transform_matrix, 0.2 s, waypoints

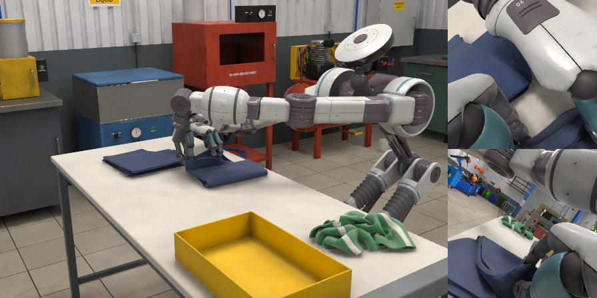R 773 -212 53, -2 50 -87, -1 87 50, 0, tips 27 63 149, 29 89 153, 6 68 158. L 885 -224 49, -1 41 -91, 0 91 41, 0, tips 21 -40 154, 29 -60 154, 6 -58 153. Base. Camera 1753 1447 658, -50 -81 -29, -85 53 -1
right matrix: -1.000 -0.006 -0.019 0.773 -0.015 0.866 0.500 -0.212 0.013 0.500 -0.866 0.053; gripper: 0.000; thumb: 0.027 0.063 0.149; index: 0.029 0.089 0.153; middle: 0.006 0.068 0.158
left matrix: -1.000 0.000 -0.012 0.885 -0.005 0.911 0.412 -0.224 0.011 0.412 -0.911 0.049; gripper: 0.000; thumb: 0.021 -0.040 0.154; index: 0.029 -0.060 0.154; middle: 0.006 -0.058 0.153
base: 0.000 0.000 0.000

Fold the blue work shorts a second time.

right matrix: -1.000 -0.005 -0.019 0.773 -0.014 0.866 0.500 -0.219 0.014 0.500 -0.866 0.051; thumb: 0.024 0.078 0.142; index: 0.029 0.085 0.153; middle: 0.007 0.051 0.149
left matrix: -1.000 0.000 -0.011 0.885 -0.004 0.911 0.412 -0.231 0.010 0.412 -0.911 0.047; thumb: 0.025 -0.071 0.142; index: 0.029 -0.042 0.146; middle: 0.006 -0.051 0.149
